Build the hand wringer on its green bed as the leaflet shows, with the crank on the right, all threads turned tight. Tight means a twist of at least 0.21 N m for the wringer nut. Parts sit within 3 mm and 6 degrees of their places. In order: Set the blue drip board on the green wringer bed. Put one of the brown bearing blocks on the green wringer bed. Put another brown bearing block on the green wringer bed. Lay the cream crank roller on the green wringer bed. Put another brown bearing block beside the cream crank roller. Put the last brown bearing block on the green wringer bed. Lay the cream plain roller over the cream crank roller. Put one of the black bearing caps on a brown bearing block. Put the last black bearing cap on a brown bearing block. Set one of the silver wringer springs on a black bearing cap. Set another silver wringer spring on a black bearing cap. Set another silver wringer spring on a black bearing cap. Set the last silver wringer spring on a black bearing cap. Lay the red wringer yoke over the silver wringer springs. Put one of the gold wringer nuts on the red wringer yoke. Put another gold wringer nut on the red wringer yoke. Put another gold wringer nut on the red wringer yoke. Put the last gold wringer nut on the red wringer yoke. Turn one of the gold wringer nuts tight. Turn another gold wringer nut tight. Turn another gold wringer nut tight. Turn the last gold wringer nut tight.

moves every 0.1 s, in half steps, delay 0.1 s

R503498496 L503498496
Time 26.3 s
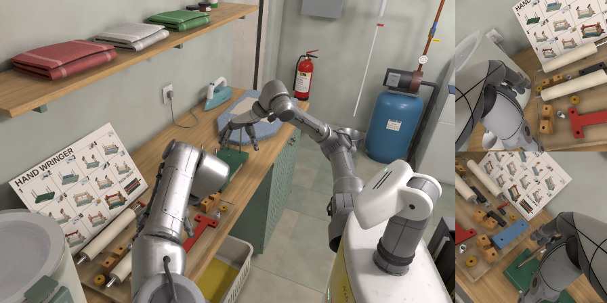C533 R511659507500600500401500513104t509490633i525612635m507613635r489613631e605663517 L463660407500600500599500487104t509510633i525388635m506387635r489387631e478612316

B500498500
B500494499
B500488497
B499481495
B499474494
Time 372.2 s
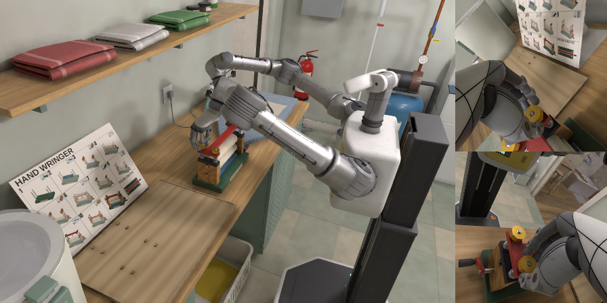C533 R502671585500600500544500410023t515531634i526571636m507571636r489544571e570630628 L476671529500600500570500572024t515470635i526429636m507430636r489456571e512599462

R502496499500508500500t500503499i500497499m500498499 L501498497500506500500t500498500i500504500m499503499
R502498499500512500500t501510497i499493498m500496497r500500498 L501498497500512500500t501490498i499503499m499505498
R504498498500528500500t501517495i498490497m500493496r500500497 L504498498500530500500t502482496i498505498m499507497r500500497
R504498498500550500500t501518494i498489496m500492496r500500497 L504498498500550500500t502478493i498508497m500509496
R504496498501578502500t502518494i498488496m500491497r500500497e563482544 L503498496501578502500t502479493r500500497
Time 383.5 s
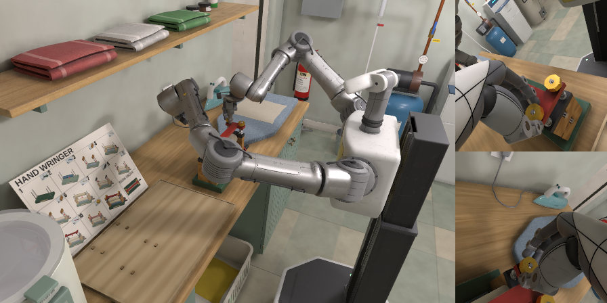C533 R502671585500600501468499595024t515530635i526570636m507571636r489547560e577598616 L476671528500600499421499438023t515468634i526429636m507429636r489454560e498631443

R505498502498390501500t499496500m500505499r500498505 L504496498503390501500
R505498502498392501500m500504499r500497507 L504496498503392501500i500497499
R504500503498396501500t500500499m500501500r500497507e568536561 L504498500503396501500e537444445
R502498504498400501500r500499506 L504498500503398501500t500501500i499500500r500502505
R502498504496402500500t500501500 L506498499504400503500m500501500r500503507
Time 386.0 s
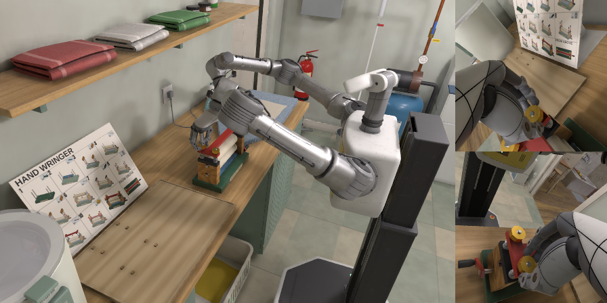C533 R503671585500600500542500409023t515531634i525572635m507570635r489544571e571631629 L476671529500600500571500570023t515470634i525430635m507430635r489457571e510601460

R502500499500506500500t501507498i500499499m500499499 L501500497500506500500t500495498i500502499m500502499
R502500499500512500500t502515495i499496498m500497497r500500497 L502500499500512500500t501487496i499504498m500504498r500500498
R504498498501528502500t502517495i499493498m500494497 L504498498500528500500t502481494i499506497m500507497r500500497
R504498498501548502500t501513497m500495498r500500497e535490527 L503498496500546500500t502483496i499507498r500500497e497500461
R504496498501574502500t501514496i499493498m500495498r500500497 L503498496501574502500t502482495i499508498m499507497r500500497
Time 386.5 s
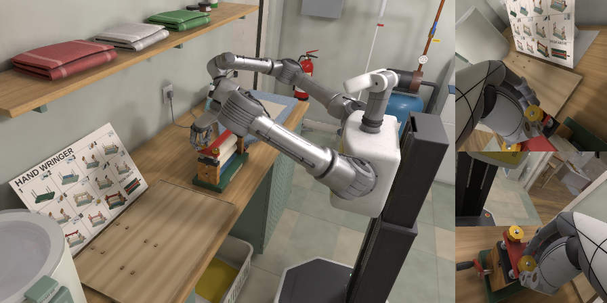C533 R502671585501600501532501405020t516533634i526571635m507568635r489544569e573630630 L476671529501600499578500562020t515469634i525432635m507431635r489457570e509602458

R504496498500598500500t501516495i499492498m500494498r500500497e581472548 L500496496503598501500t502481495i499509498m499508498r500500497
R505498497499612503500t501517495i499491498r500500497 L500498496502612499500t502481494m500508497r500500497
R504498495499614503500t501517495r500501497 L502498495502614499500t502481494r500500497e497534391
R504496495499608503500t501517495r500501497 L502498495502610499500t502481494m500507497r500499497
R504498495499602503500t501517495r500501497 L500498496502604499500t502482494i498509497r500499497
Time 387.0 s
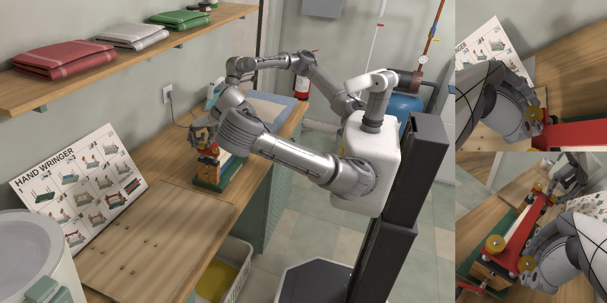C533 R503671585501600502451502413019t516533634i526570635m507568635r489544564e593622641 L476671528500600499599499484020t516468634i526432635m507432635r489457565e508606435

R504498495500600504500t501517495 L500498496504600498500t501482495r500499497
R503498494500600504500t501517495r500501498 L500498496504600498500t501482495r500499498e505524450
R503498494500600504500t501517495 L498498496504600498500t501482495
R502498495499598503500t502518495r500502499e470480477 L498498496504598498500t501483495r500498499
R501498493501600502500t501517494 L498498496502598499500t501483495e475554509
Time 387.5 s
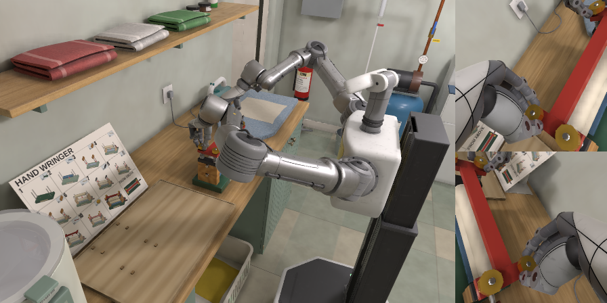C533 R503671585501600501401501485019t516534634i526570635m507567635r489546561e601613641 L476671528500600498548498412019t516467634i525431635m506432635r489455561e509612420

R499498494503604501500t502517494 L498498496502604499500t501483495
R498498492503610501500t501517494i498491497 L498498496501612497500t501483495
R499496494503614501500t502517494e413464424 L499498498501614497500t501483495i499511497
R497496495503616501500t502517495 L500498500501616497500t501484495
R497496495503616501500t502518495i498492498e414472410 L500498500501616497500t501484495e472534623
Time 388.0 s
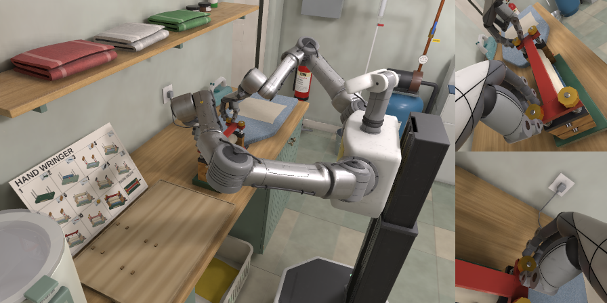C533 R503671585500600499430501571019t516533634i526569635m507567634r489547560e586606629 L476671528499600499458499409019t516467634i526431636m506432635r489453560e501627429

R497496495504610498500t502518495e426468406 L500498500499610498500t501484495i498512496
R497496495504586498500t502518494e448458410 L502496499499588498500t501484495
R498496496504558500500t502518494m500495498e469458424 L502496499497560499500t501484495
R498496496503532501500t502518495 L502496499497532499500t501484495
Rt502517495 Lt500487496i498510497m500507497
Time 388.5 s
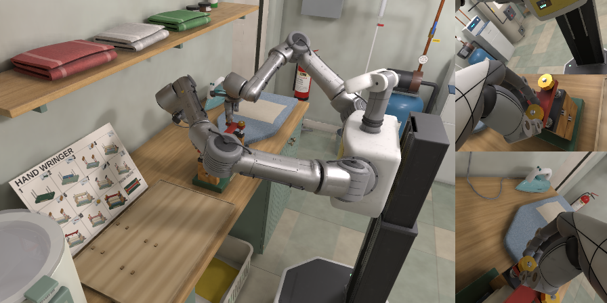C533 R503671585500600500505500600019t516533634i525570635m507568635r489547560e571596609 L476671528500600501404500470019t516466634i526431636m506432635r489453560e498632453

R499496498t501517495i499491497 Lt500489497i498509497m500506498
Rt501517495 Lt500490497m500505498
R502498499t501517495 Lt500488497i498510497m500506498
Rt501517494 Lt500487496
Rt501517494 Lt500487496
Rt501517495 Lt500488496
R502498499t501517495 Lt500488496
Rt501517495 Lt500488497
Rt501517495 Lt500488497
Rt501516495 Lt500488497
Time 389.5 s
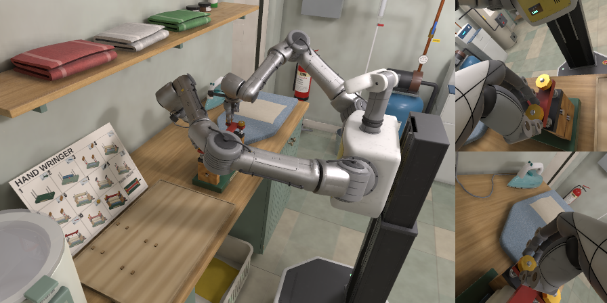C533 R503671584500600500510500599019t516534634i526570635m507568635r489547560e571595607 L476671528500600500403500475019t516467634i525431636m507431635r489453560e498632455

Rt501516495 Lt500488497i499510497
R500498500500494500500t500508498i499496499m500497499 L501498497500494500500t500494499i499505499m500503499
R499498498500482500500t500499500i500501500m500501500 L501498497500482500500t500501500i499500500m500500501
R497498499500462500500 L503498496500462500500i500499500m500499500
R499498498500438500500i500501500m500501500 L503500496501438502500
R501498497500416500500t500500499i500501500 L501500497501416502500t500500499i500499500m500499499e508486412
R504498498500402500500t500499500i500502500m500500499e559518573 L503498496500400500500t500501500i500498500m500499500
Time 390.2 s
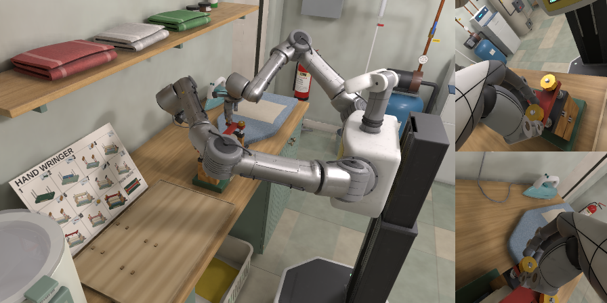C533 R503671585501600501484500599023t515531634i526571635m507571635r489547560e574596612 L476671528500600499412499452023t515469634i526429636m507429636r489453560e498632447

R505498502498394501500t500497500i500503500m500502499 L504496498502392499500t499504500i499496500m500497499
R505498502498390501500i500502500m500503499 L504496498503390501500
R504500503498392501500i500501500e574540576 L504498500504392503500e536450422
R504500503498394501500t500499500i500499500r500499503 L504498500504394503500i500500499r500502505
R504498503496396500500t500499500m500501501r500499505 L506498499504396503500r500503507
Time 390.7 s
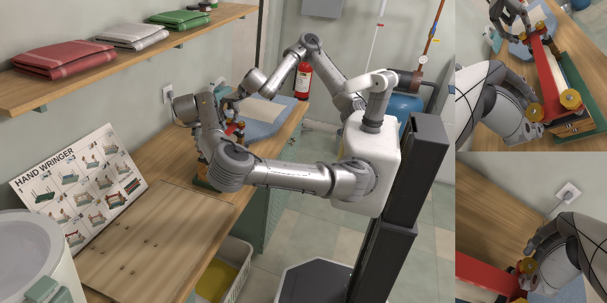C533 R503671584501600502412500547029t515529634i526574635m507573634r489547560e592602630 L476671528500600498486498401031t515472634i525425636m507426635r489453560e504621424

R504498503496400500500t500499500m500500501r500499505e545526535 L507498501503398501500i501501500r500503507
R501498502496402502500i500501500r500499505 L505498502503400501500t500501500r500501506
R500498500498404501500t500499500i500501500r500498505 L503498501504404503500r500500504
R498498501497404499500r500498505e480560522 L503498501502404504500e496476545
R500498500497400499500e458582520 L503498501501400502500
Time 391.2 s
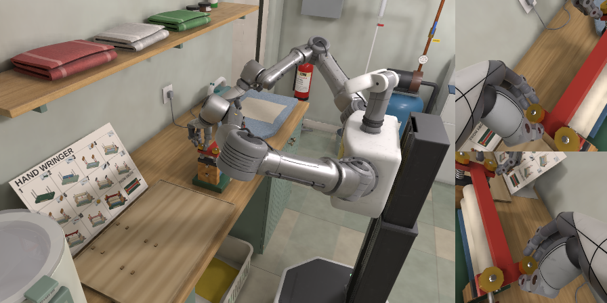C533 R503671585501600502408501461030t515528634i526574635m507574635r489545568e602608639 L476671528501600499569499427031t515473634i526426636m507425635r489457570e509611421

R501500502496394497500 L504500503499394503500r500500501
R502498499496390497500r500500501 L504500503498390501500e494468605
R502498495496390497500 L503498501498390501500
R501498493498390496500 L502498499498390501500e503476618
R501498493501394497500 L504498498496394502500
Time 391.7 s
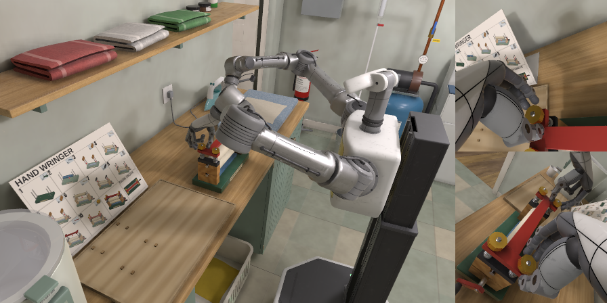C533 R503671586499600501476501403030t515527634i526574635m507574635r489544571e588625639 L476671528501600501599499512031t515473634i526426636m507425635r489456571e509603442

R502498495501416497500e417522444 L504498500496416502500
R503498494500442496500 L504496500496442502500
R504496495501470497500 L504498498498470501500
hold
hold
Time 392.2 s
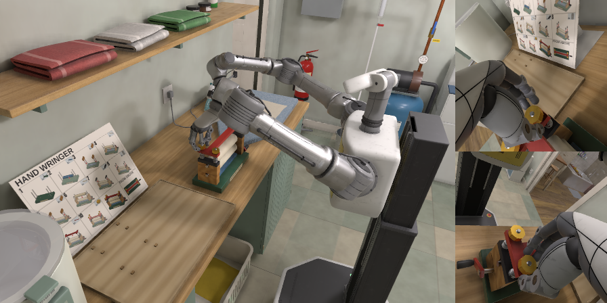C533 R502671585500600500539500408030t515527634i526574635m507574635r489544571e572630629 L476671529500600500573500569031t515473634i526426636m507425635r489456571e510600460

hold
Rt500501500i500499500m500498500 Lt500499501i500503500m500501501
R501500497499500498500t501504500i500495500m500495500 Lt501495501i500506500m500504501
R503498496499502498500t501508500i500492500m500492500 L502498499500502500500t501492500i500506500m500508500
R503498496500504500500t502509500i500490500m500495500 L504498498500504500500i500506500m500506500
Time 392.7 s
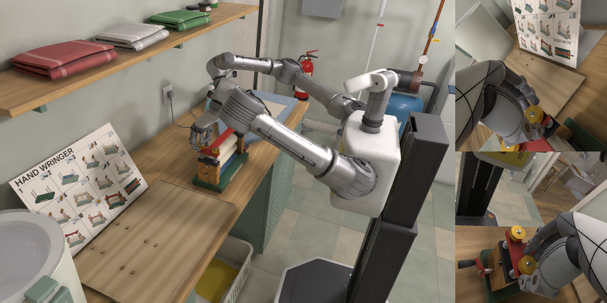C533 R503671585500600500540500408028t515528634i526573635m507572635r489544571e571630629 L476671528500600500572500569028t515472635i526428636m507426636r489456571e510601460

R503498496501506502500t500498500i500498500m500498500 L503498496500506500500t500498500i500506500m500503500
R502498499500512500500t500505498i499498499m500497498r500500499 L503498496500512500500t501492498i499503499m500503498r500500499
R502500499500528500500t501513496i498495498m500494497r500500497e518494513 L501498497500528500500t501485496i498506498m500506497r500500497
R502498499500550500500t501514496 L502498499500550500500t502483495i498506497m500507497
R504496498501578502500t501514497i499493498r500500497 L503498496500578500500t502483494i499507497m500507497r500500497e494508429
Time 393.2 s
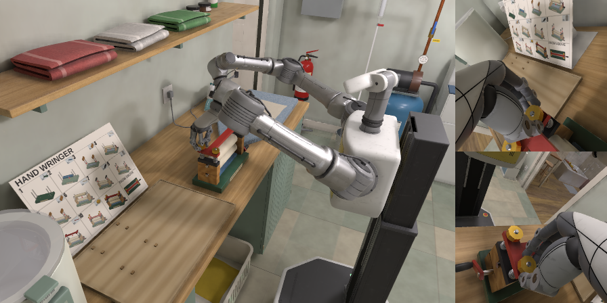C533 R502671585501600500533500406021t515531634i526569636m507568635r489544571e574629631 L476671528500600499577500564021t515469635i526433636m507431636r489456571e510601458

R504498498501600502500t501515496m500493498r500500497 L502498495502600499500t502481494i499508497m500508497r500500497
R504496498501610502500t501516495i499491497m500493497r500500497e588460542 L503496494502610499500t502481494r500500497
R503498496499612503500t501516495r500500497 L501496493502612499500t501481494r500500497
R504498495499608503500t501516495r500501497e571444515 L501496493502608499500t501481494m499509497r500499497e502536400
R504496495499602503500t501517495r500501497e554440499 L501496493504604500500t501481494r500499497
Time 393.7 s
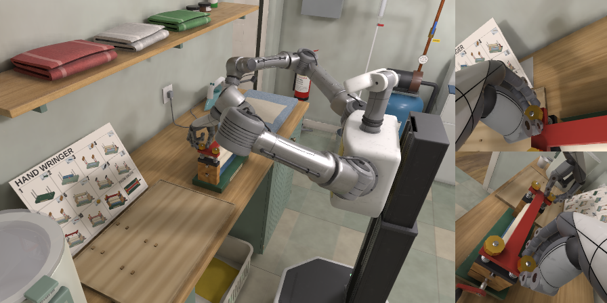C533 R502671585502600502448502415019t516532634i526568635m507567635r489544565e593621640 L477671529501600498598499481019t516467634i526433635m507431635r489456565e508605435

R504496495499600503500t501517495i498492498r500501497 L499496494504600500500t501481494r500499497
R503496494500598504500t501517495 L499496494504600498500t501481495r500499497
R503496494502598504500t501517495r500501498 L497496495502598499500t501482494
R503496494501598502500t501516495 L495496496502598499500t501482494r500499499
R501498493501600502500t501516495r500502499e449474463 L495496496502600499500t501482494r500499499e472560510
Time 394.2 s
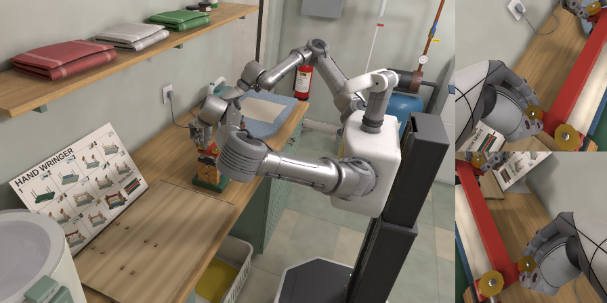C533 R503671585501600500401501487019t516532634i525569635m507567635r489545561e601610639 L477671528500600498546498411019t516467634i526433635m506431635r489455561e509612420

R499498494503606501500t501516495i499491497 L495496496502606499500t501482494
R498496492503612501500t501516495 L495496496504612498500t501481494
R498496492503614501500t501516495e414464418 L495496498501614497500t501482494
R499496494504614500500t501516495e417458406 L496496500501614497500t501482494
R497496495504612500500t501516495e419460398 L498496501499614498500t500483494m500510496
